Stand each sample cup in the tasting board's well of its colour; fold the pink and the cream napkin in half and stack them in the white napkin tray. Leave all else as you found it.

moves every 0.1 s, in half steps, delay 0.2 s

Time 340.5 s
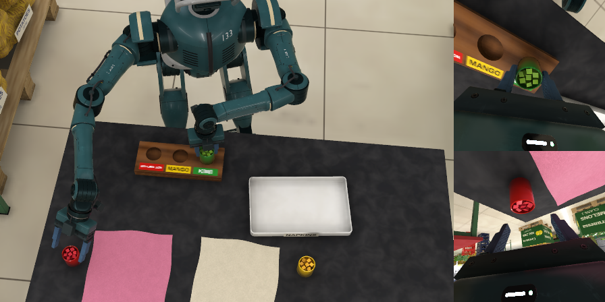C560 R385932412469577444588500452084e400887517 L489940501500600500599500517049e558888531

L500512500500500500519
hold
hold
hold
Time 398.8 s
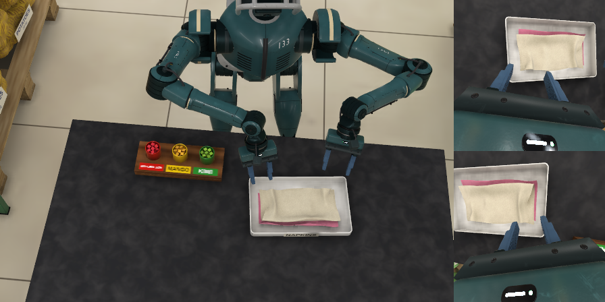C560 R529926471515591461403505476049e455869523 L592923478483585450403495525068e659894551

R403488530 L518494524
R401488530
R403490530e425512561
R403490530502502502500e429512567
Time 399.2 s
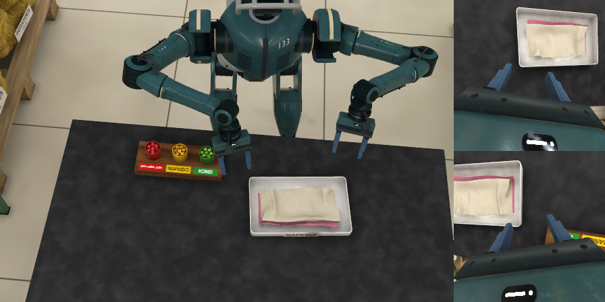C560 R509921477515591461403506476070e436870533 L600919489483585450403495525070e665894562

R405488530e435518567 L500500500e500492500
R409488528e441526565
R426492523e455522555
R448496517
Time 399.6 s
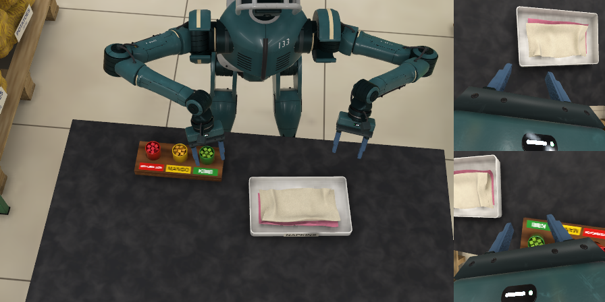C560 R489919484514591461403505477070e420873547 L600919489483585450403495525070e665893562

R474498508
hold
R500500500
hold
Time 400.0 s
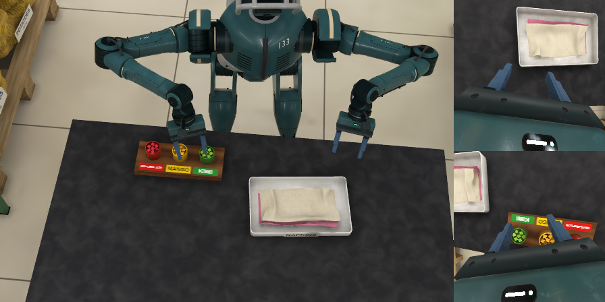C560 R477918488514591461403505477070e413877556 L600919489483585450403495525070e665893562

hold
hold
hold
hold
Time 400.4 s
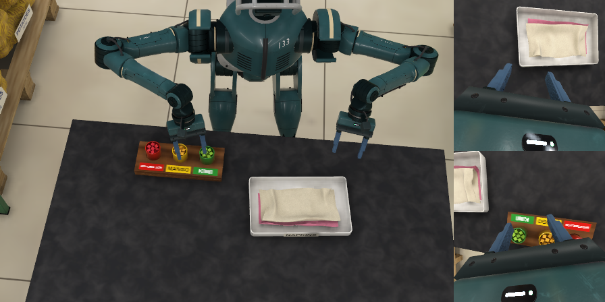C560 R477918488514591461403505477070e413877556 L600919489483585450403495524070e665893562

hold
hold
hold
hold
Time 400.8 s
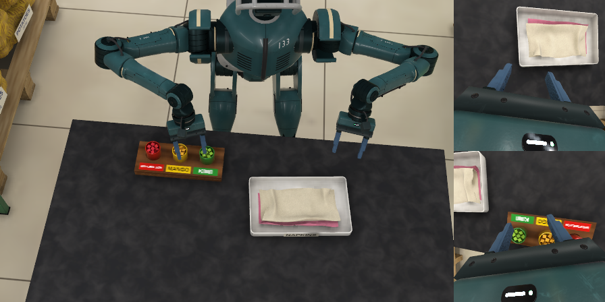C560 R477918488514591461403505477070e413877556 L600919489483585450403495524070e665893562

done
